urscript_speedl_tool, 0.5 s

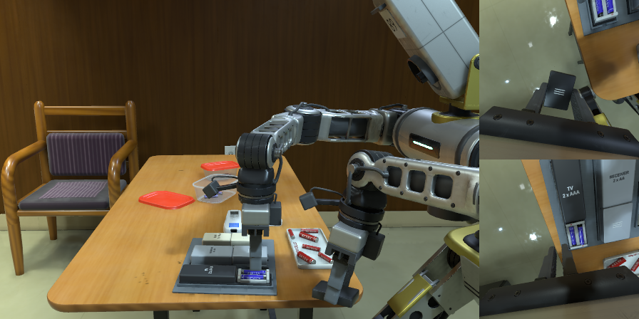R 30 367 728, 0 100 0, 6 0 100, 12. L 162 373 641, -20 98 2, 51 9 85, 45. Base. Camera 438, 0 23 97, 100 0 0

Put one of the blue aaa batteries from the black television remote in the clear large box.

speedl(in_tool([0.012, 0.048, 0.040, 0.00, 0.00, 0.00]), a=5) # right
rq_move(227) # right
speedl(in_tool([0.000, 0.000, 0.000, 0.00, 0.00, 0.00]), a=5) # left
rq_move(174) # left
set_base([0.000, 0.000, 0.000])
